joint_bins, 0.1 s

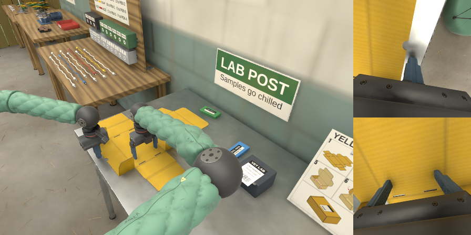R joints 102 15 -108 92 101 -75 -5, 769 112 15, 0 0 -100, 98 -18 0, 99. L joints 91 60 -93 126 89 -88 -36, 616 250 19, 0 0 -100, -98 21 0, 0. Torso joints 479. Base. Camera 244 -524 787, 62 53 -59, 64 -77 -1

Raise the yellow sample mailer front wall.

128 128 128 128 128 128 128 232 129 127 126 127 128 129 129 0 127 128 128 128
